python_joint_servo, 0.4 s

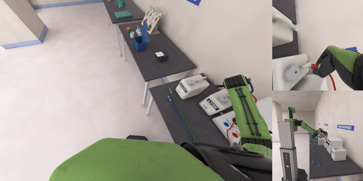R joints 10 53 92 -77 20, 477 -614 287, -19 -61 -77, 87 -47 15, 4, tips 18 33 124, 16 60 125, 7 45 62, -10 44 55. Torso joints 842. Base. Head 4 58. Camera 119 4 783, 53 4 -85, 7 -100 0
arm.servo_j([0.178, 0.928, 1.614, -1.339, 0.358])
arm.gripper.move(0.004)
arm.move_thumb(0.018, 0.033, 0.124)
arm.move_index(0.016, 0.060, 0.125)
arm.move_middle(0.007, 0.045, 0.062)
arm.move_ring(-0.010, 0.044, 0.055)
torso.move(0.842)
base.move(0.000, 0.000, 0.000)
head.move(0.070, 1.011)

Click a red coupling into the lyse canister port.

arm.servo_j([0.099, 0.965, 1.678, -1.292, 0.273])
arm.gripper.move(0.000)
arm.move_thumb(0.017, 0.051, 0.118)
arm.move_index(0.019, 0.043, 0.119)
arm.move_ring(-0.010, 0.043, 0.055)
base.move(0.000, 0.000, -0.001)
